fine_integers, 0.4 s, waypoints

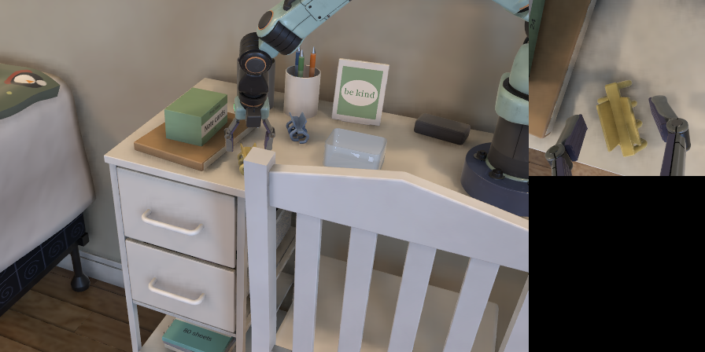R 130 -438 50, -30 -17 -94, -48 88 0, 55. Camera 956 -92 546, -79 -30 -53, -38 93 3
12991,-43788,5016,6912,-27112,1249,5501

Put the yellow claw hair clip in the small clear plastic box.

12988,-43785,5032,6911,-27110,1244,1269
